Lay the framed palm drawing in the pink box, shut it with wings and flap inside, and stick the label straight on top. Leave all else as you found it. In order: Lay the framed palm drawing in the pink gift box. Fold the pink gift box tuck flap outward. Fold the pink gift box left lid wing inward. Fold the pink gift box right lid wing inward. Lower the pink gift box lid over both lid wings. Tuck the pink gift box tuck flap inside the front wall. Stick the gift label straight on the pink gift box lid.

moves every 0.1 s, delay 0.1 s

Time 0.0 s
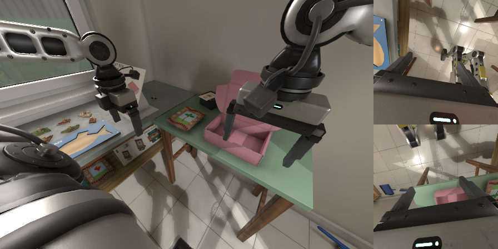C538 R536552296500600500419500559110e589497248 L452564330500600500581500441110e394500288 E536538

hold
E490501
E465504
E432507
E405510
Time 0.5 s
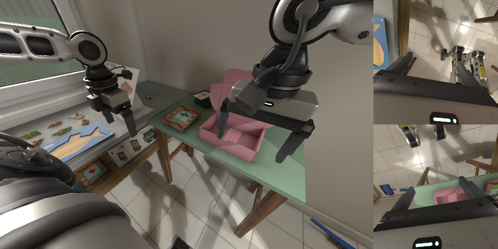C538 R531552298500600500415500552110e588497254 L445564326500600500585500448110e390500281 E531538

E396511
E409510
E439506
hold
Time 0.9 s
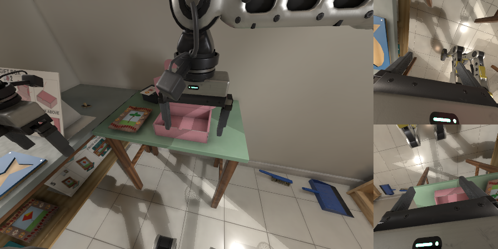C541 R501551305500600500401500514110e571496288 L411563297500600500599500486110e379499233 E508541

hold
hold
hold
hold
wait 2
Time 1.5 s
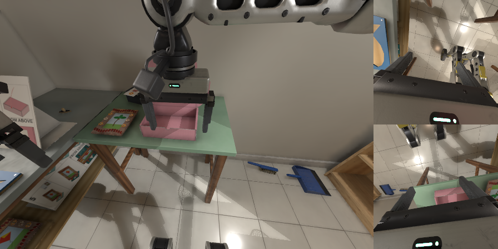C541 R495551305500600500400500507110e566496293 L406563291500600500600500493110e379499225 E504541

R500496500e500496500 L500496500e500496500
R500488500e500488500 L500488500e500488500
R500480500e500481500 L500480500e500481500
R500475500e500477499 L500475500e500478499
R500474500e500477499 L500474500e500478499
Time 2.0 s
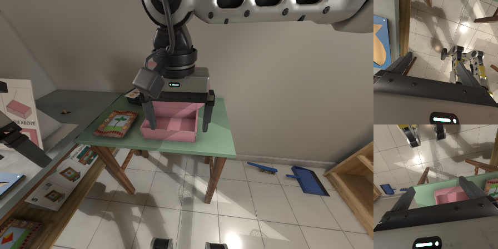C541 R495550305500600500400500507110e566495293 L406563291500600500600500493110e379499224 E504541

R500477500e500478500 L500477500e500478500
R500480500e500479500 L500480500e500478500
R500484500e500481501 L500484500e500480501
R500491500e500488501 Le499487501
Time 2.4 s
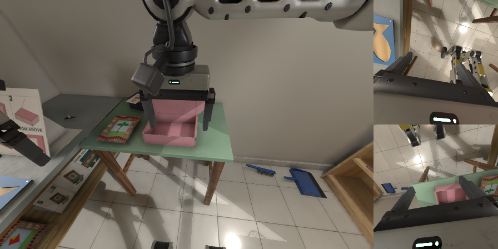C541 R495549305500600500400500507110e566495292 L406562291500600500600500493110e379499224 E504541

L500498500
hold
hold
hold
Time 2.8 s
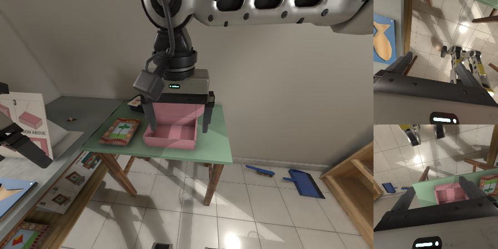C541 R495551305500600500400500507110e567496293 L406563291500600500600500493110e379499225 E504541

hold
B500500504
B500500513
B500500525
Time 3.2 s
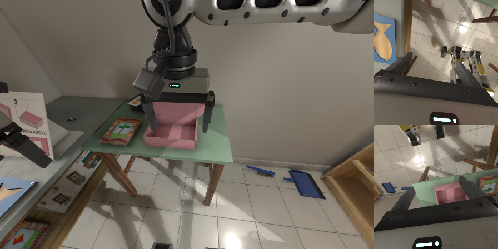C541 R495551305500600500400500507110e567496292 L406563291500600500600500493110e379499225 E504541

R499500500 L499500499 B500500536
B500500546
B500500555
B500500564
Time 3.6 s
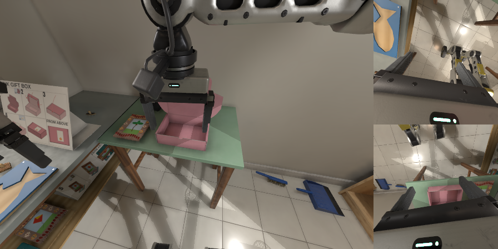C541 R495551305500600500400500507110e568496291 L406563290500600500600500493110e379499227 E504541

L500500499 B500500570
R499500500 B500500575
B500500578
B500500580
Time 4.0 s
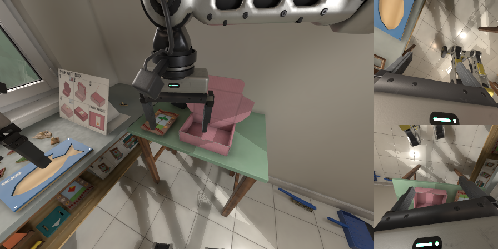C541 R495551305500600500400500507110e568496291 L406563290500600500600500493110e379499228 E504541

B500500580
B500500578
B500500574
B500500570
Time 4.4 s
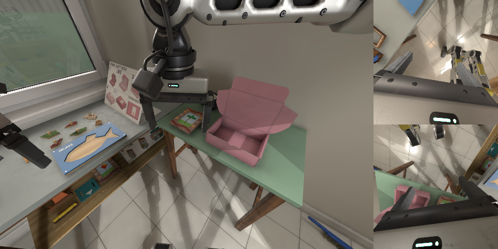C541 R495551305500600500400500507110e568496291 L406563290500600500600500493110e379499227 E504541

B500500564
B500500556
B500500546
R501500500 B500500536
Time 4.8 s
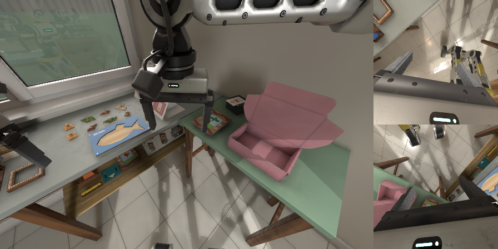C541 R495551305500600500400500507110e567496292 L406563290500600500600500493110e379499226 E504541

L500500501 B500500525
B500500514
R501500500 L501500501 B503500506
B513500504
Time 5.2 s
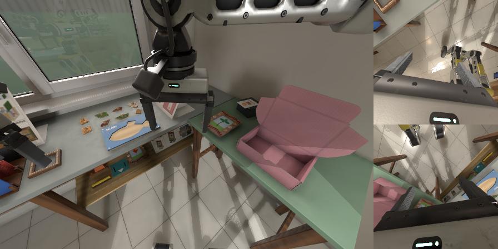C541 R495551305500600500400500507110e566496293 L406563291500600500600500493110e379499224 E504541

B528500506
B542500510
B553501513
B558501514
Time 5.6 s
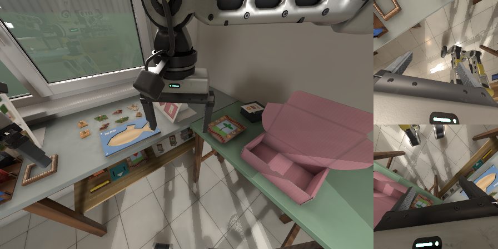C541 R495551305500600500400500507110e567496290 L406563291500600500600500493110e378499222 E504541

B557501514
B552500513
B542500511
B529500507
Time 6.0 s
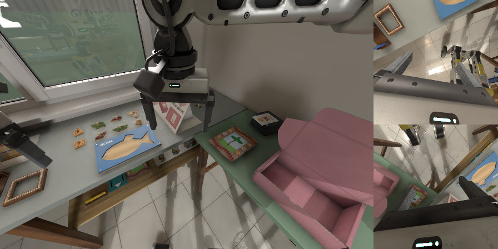C541 R495551305500600500400500507110e567496290 L406563290500600500600500493110e378499222 E504541

B514501503
B503500497
B498500487
B498500476
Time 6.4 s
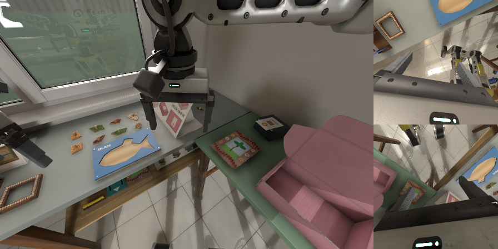C541 R495551305500600500400500507110e566496293 L406563291500600500600500493110e379499224 E504541

L501500501 B500500466
B501500457
R501500500 L501500501 B501500448
B500500439
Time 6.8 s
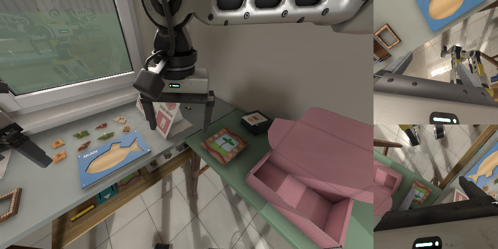C541 R495551305500600500400500507110e565496294 L407563291500600500600500493110e379499222 E504541

B500500433
B500500427
B500500423
R501500500 B500500420
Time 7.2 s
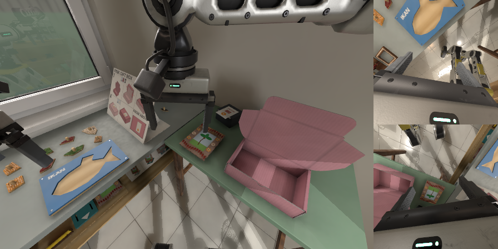C541 R496551305500600500400500507110e565496295 L407563291500600500600500493110e379499221 E504541

B500500419
B500500419
L500500501 B500500421
B500500424
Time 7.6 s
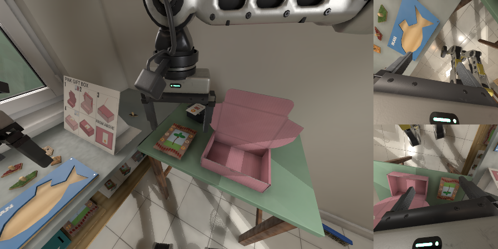C541 R496551305500600500400500507110e565496295 L407563291500600500600500493110e378499221 E504541

L500500500 B500500428
B500500434
B500500441
R499500500 B500500449
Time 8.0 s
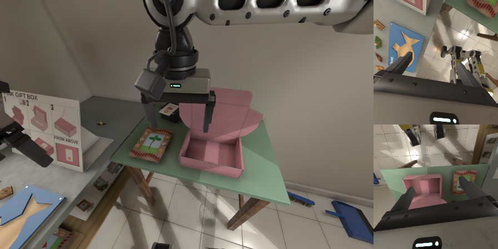C541 R496551305500600500400500507110e565496294 L407563291500600500600500493110e378499223 E504541

B500500458
L500500499 B500500468
L499500499 B500500478
B500500488
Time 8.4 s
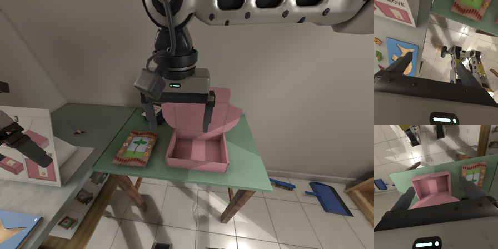C541 R496551305500600500400500507110e566496293 L407563291500600500600500493110e378499224 E504541

R499500500
hold
hold
L500500499
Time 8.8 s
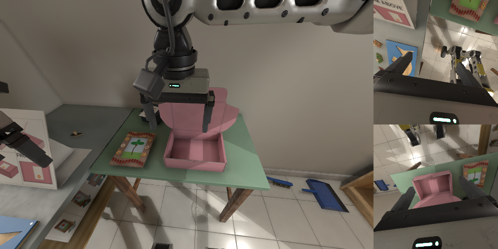C541 R495551305500600500400500507110e567496293 L406563291500600500600500493110e379499225 E504541

hold
L500500500
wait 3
L501501500
L504503502500501498500
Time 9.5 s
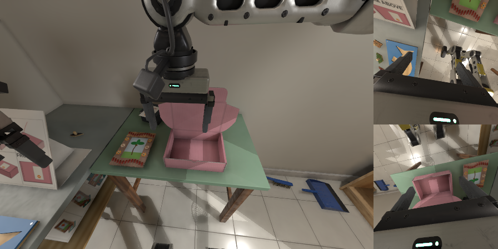C541 R495551305500600500400500507110e566496293 L406563291500600500600500493110e379499225 E504541

L509506505500503496500
L516510507501506494500e496506511
L523514509501508491500e494508513
L530517511501509488500e492513518
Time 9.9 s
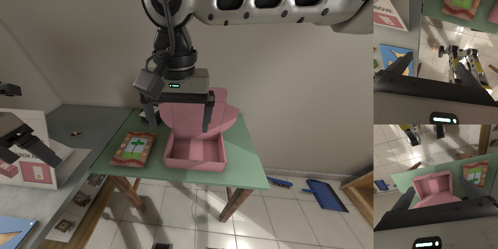C541 R495551305500600500400500507110e567496293 L412566293507600501599493487110e377501227 E504541

L537519512502509485500e491518521
L544520511502510482500e491522523
L550520509503510479500e491529523
L554519508503509477500e491534522
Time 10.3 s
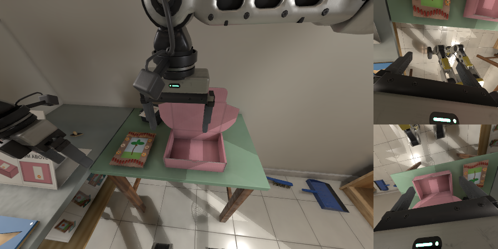C541 R495551305500600500400500507110e566496293 L428575297530595500592471473110e374508236 E504541

L558515506504507474500e494538521
L560511505504505471500e496543518
L560506504504502469500
L557501505504498469500e500550507
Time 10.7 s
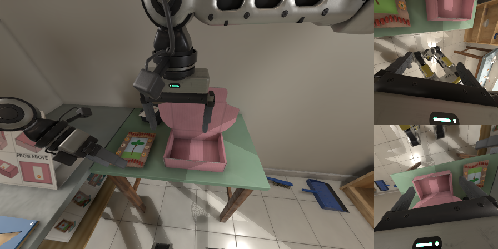C541 R495551305500600500400500507110e566496293 L453581300564577500571441462110e371525245 E504541

L552495506504493468500e504552500
L544491509503489468500e507554492
L533489513502485469500e511554485
L522489517502480471500e514552476
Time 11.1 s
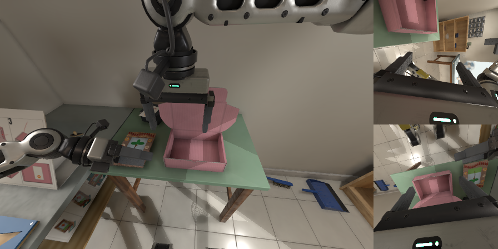C541 R495551305500600500400500507110e567496293 L473578303591540512542416465110e372547246 E504541

L510492520500476474500
L497496522498473477500
L486501522497471480500
L476508521495470484500
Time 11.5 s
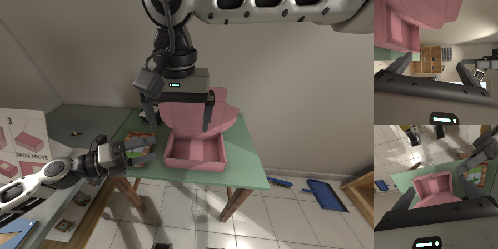C541 R495551305500600500400500507110e567496293 L476575311589506545518404477110e379568234 E504541

L468515518493469487500
L462521513492469490500
L459526506491470493500
L457528500490472496500
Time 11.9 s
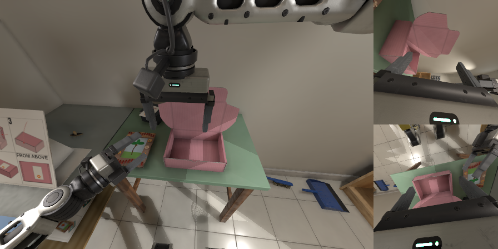C541 R495551305500600500400500507110e567496293 L461583318561499580508401493110e391579214 E504541

L458529496490475498500e525499464
L461528492490477499500e526499467
L465527488490480499500e523497471
L470523487492483500500e518495477
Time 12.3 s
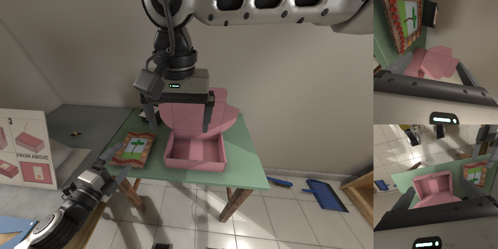C541 R495551305500600500400500507110e567496293 L444595316528511595504401510110e402579198 E504541

L476518488493487501500e515495482
L482513491495490501500e511497487
L489508494497494500500e507498492
L495504497498497500500
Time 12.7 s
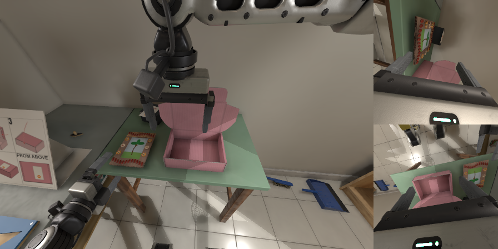C541 R495551305500600500400500507110e567496293 L434602311511520597502402520110e409577190 E504541

hold
hold
R501500500500500500460 L501500500500500500460
R505502501499502502500 L501502501501500500460
